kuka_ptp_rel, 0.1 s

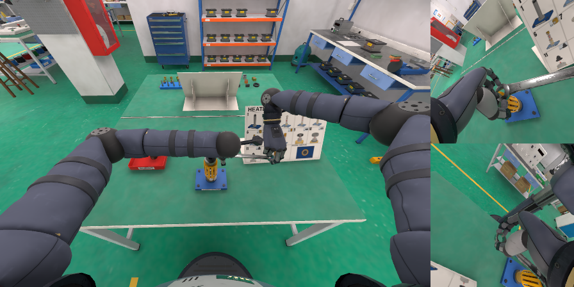R joints 93 31 -109 74 119 -106 -146, 491 -226 199, -3 -1 -100, -99 -13 3, 19, tips 15 28 124, 24 60 125, 6 64 125, -10 43 56, -22 42 51. L joints 75 13 -91 105 38 -99 101, 503 -21 185, 2 2 -100, -98 -21 -2, 24, tips 16 -20 107, 17 -73 108, 7 -45 63, -10 -43 56, -22 -42 51. Torso joints 768. Base. Head 0 48. Camera 129 0 678, 67 0 -74, 0 -100 0

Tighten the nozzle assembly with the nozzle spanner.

R: PTP_REL {A1 0.01, A2 -0.40, A3 0.32, A4 -0.01, A5 -0.17, A6 -0.13, A7 0.44}
R: GRIP(4.1)
L: PTP_REL {A1 0.10, A2 0.56, A3 0.12, A4 0.47, A5 0.14, A6 -0.16, A7 0.04}
L: GRIP(8.8)
SET_torso({t1 -1.4})
